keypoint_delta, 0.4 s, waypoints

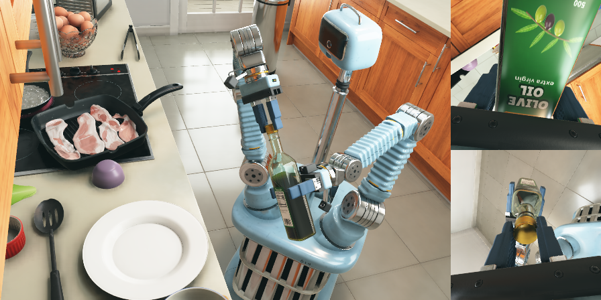R 174 590 856, 36 76 -55, -66 62 43, 31. L 220 721 752, -84 0 -54, 41 -65 -64, 66. Camera 1670, 6 62 78, 100 -10 0

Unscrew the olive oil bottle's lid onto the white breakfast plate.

R463499486449513486475499493 L501497499495507507504494495
